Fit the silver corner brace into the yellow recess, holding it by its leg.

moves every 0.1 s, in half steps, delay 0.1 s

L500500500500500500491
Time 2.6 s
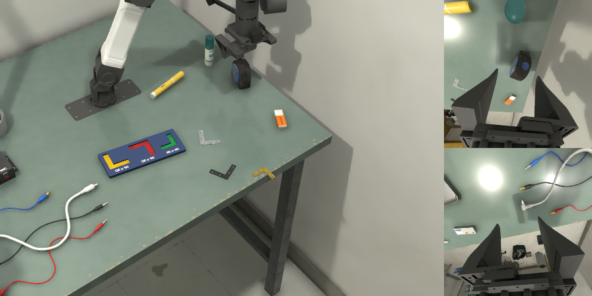C548 R359793429500600503582498557075 L517796606500600501581500559075

L495494484
L484484459500500500489
L478484423500492500500
L475490383499484496491
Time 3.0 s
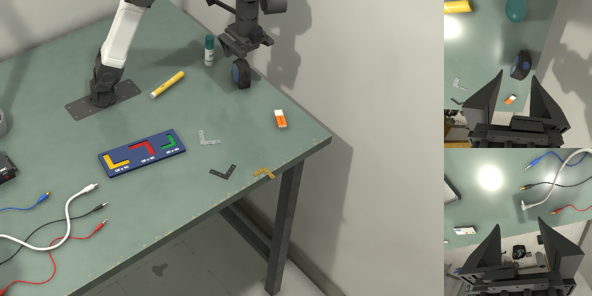C548 R359793429500600503582498557075 L517797604500600501581500559057

L469506352500462497500
L465530337498436501491
L467548336500412503500
L469558339500394500491
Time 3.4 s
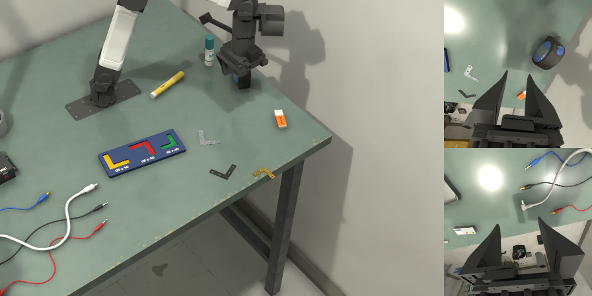C548 R359793429500600503582498557075 L513798585498600501575501566039

L472564340500382500500
L475568340501378502500
L475574347501380502500
L475580360501386502500
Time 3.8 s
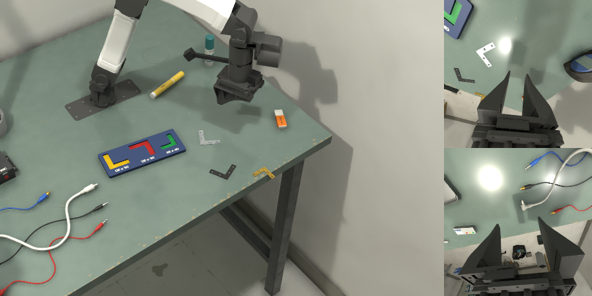C548 R359793429500600503582498557075 L508804564498600501540500592030

L476576382500400500500
L483570409500418500500
L495554438499438498500
L503540462
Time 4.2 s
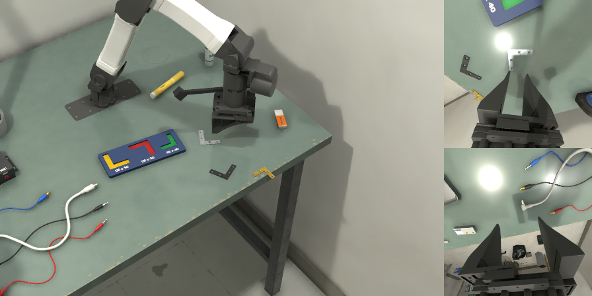C548 R359793429500600503582498557075 L504813549497600501501499600030

hold
hold
L499518488
hold
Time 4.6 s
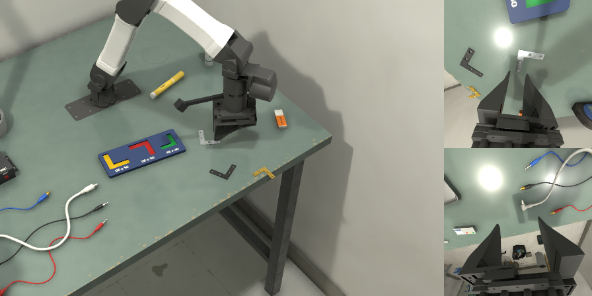C548 R359793429500600503582498557075 L505814546499600500488500599030

hold
L492524493499496506500
L491532495502494509500
L492544499502492509500
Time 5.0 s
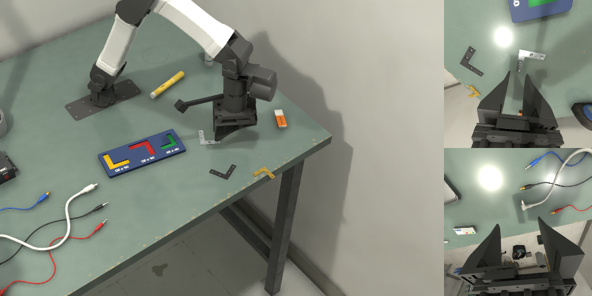C548 R359793429500600503582498557075 L506815546499600500487500599030

L494556505503488510500
L495556506502488509500
L496550505501490507500
L500542503
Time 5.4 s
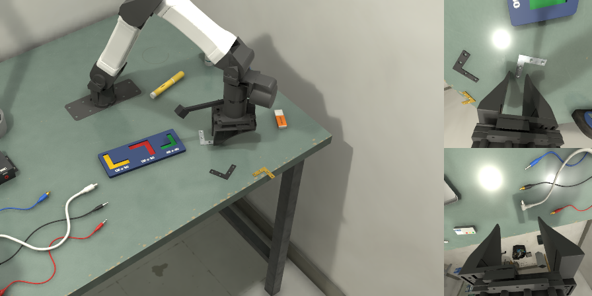C548 R359793429500600503582498557075 L505819546496600501484498599030

L500536503
L500534503500494503470
hold
L500534500
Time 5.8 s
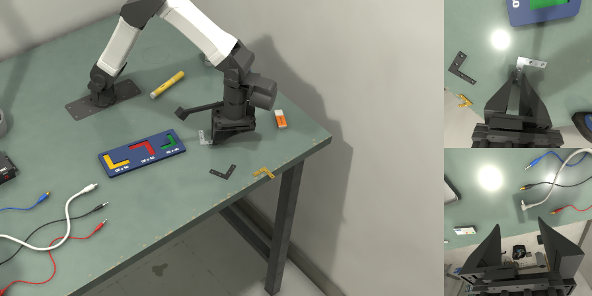C548 R359793429500600503582498557075 L505820547495600502483498598012

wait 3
L501488494500498497500
L494446489501498494500
L462422484504494492500
L424406478508488491500
L395398465509482485500
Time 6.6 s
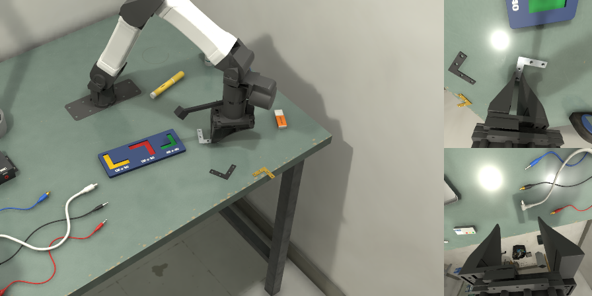C548 R359793429500600503582498557075 L503818546495600502482497598011

L368414461512478486500
L352444466515474491500
L353474470518470494500
L355492473519466492500
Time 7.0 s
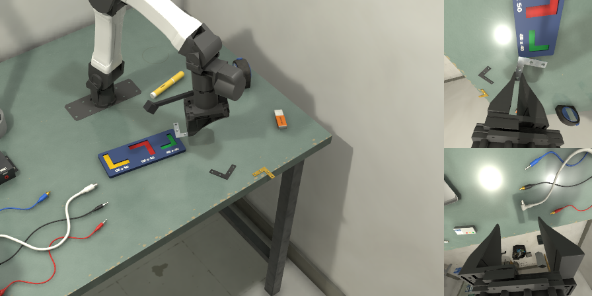C548 R359793429500600503582498557075 L487805538504600504478497598011

L358500473520464490500
L360504469517464487500
L366512467518462484500
L381532468516462485500
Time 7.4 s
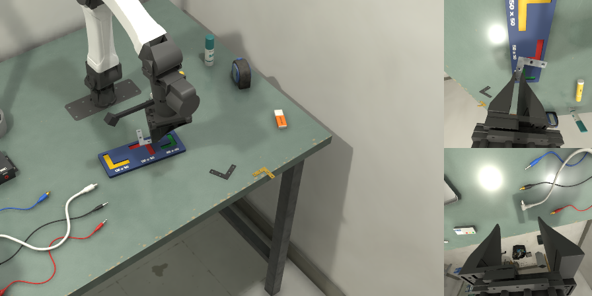C548 R359793429500600503582498557075 L466806532506599511471491595011

L401552470516462485500
L431558480515466486500
L459554486511470489500
L484544489507476489500
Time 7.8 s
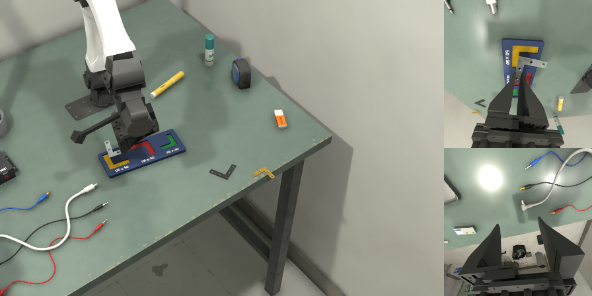C548 R359793429500600503582498557075 L450811528509598518461487591011

hold
hold
hold
hold
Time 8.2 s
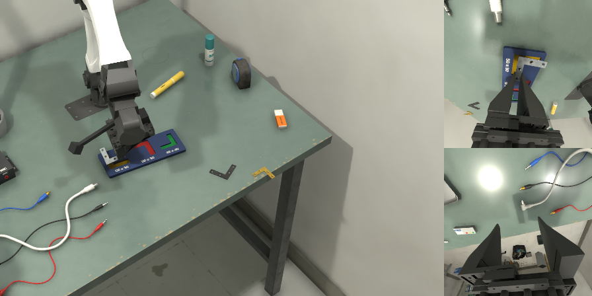C548 R359793429500600503582498557075 L449814527510597520453487587011

hold
L505518506504496499500
L510524510506494501500
L514530515507494502500
L516532518507494502500
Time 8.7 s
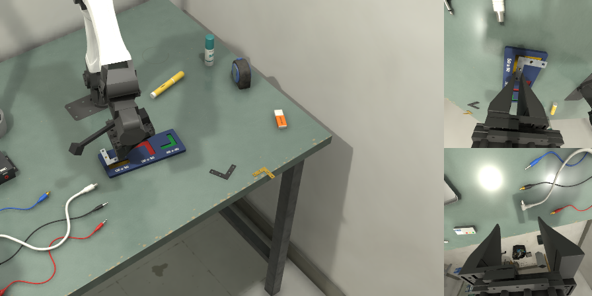C548 R359793429500600503582498557075 L449814527510597520452487587011

L515532516507496502500
L510526510
L504510499499500498500
L500494487495500496500
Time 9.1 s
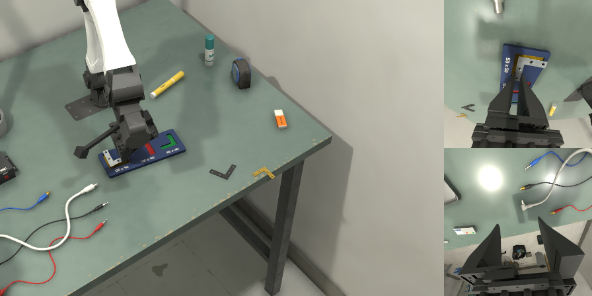C548 R359793429500600503582498557075 L451817529508597523450484585011

L497490477489498496500
L495490468485498497500
L496490465
L497492467
L495504481492498499500
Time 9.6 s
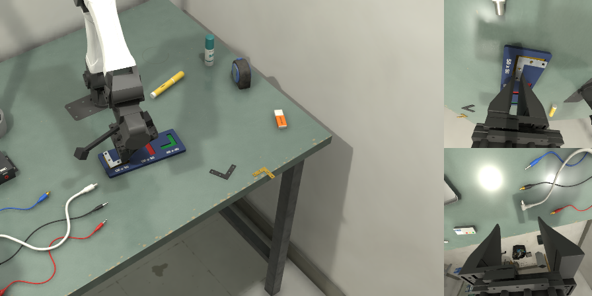C548 R359793429500600503582498557075 L450817527508597522450485585011

L492514493497498502500
L492516496500498503500
L492516499
hold
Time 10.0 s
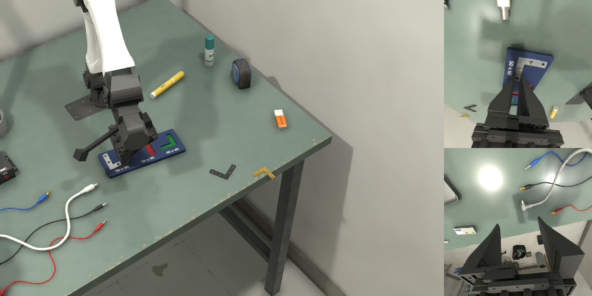C548 R359793429500600503582498557075 L450818526509597520449487585011

hold
L492514499501500504510
L492514499501500504505
hold
hold
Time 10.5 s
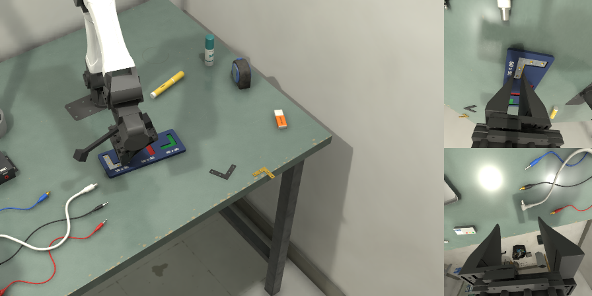C548 R359793429500600503582498557075 L450818526509598520449487585016

L493496498498498501500
L498466491496498501500
L500432490494498499514
L499394493
L498368494492498499537
L492366503
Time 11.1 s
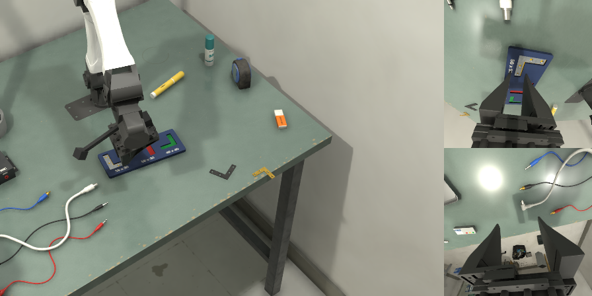C548 R359793429500600503582498557075 L450814525509598520449487585030

L487386515501498502523
L483414523
L483442523
L483462518
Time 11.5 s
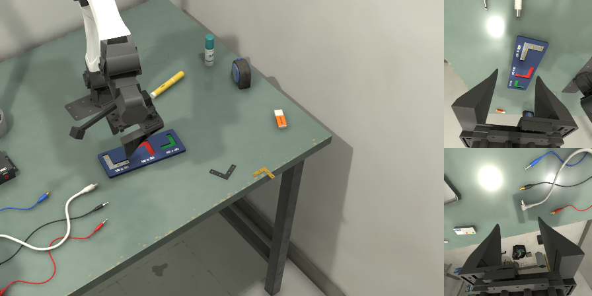C548 R359793429500600503582498557075 L451798523511598515449493586075

hold
L489482509
L491484502498500501500
hold
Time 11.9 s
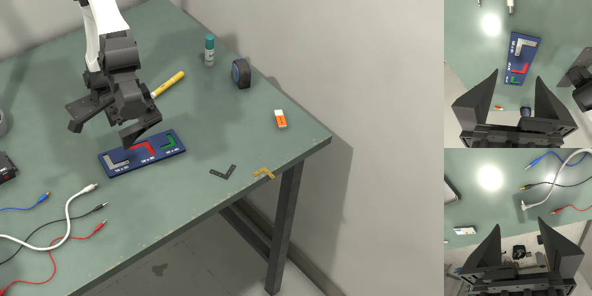C548 R359793429500600503582498557075 L450795526509598519449488585075

hold
hold
hold
hold
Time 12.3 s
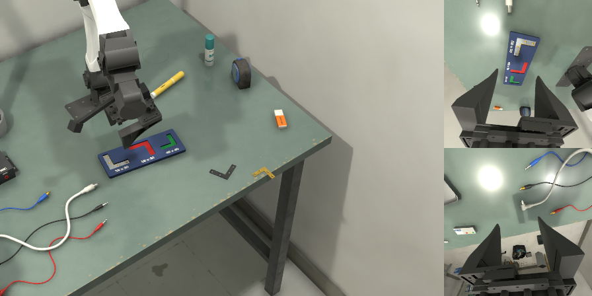C548 R359793429500600503582498557075 L450795526509598519449488585075

hold
hold
hold
hold
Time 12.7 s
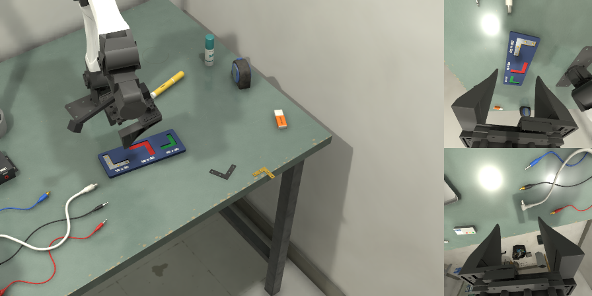C548 R359793429500600503582498557075 L450795526509598519449488585075

done
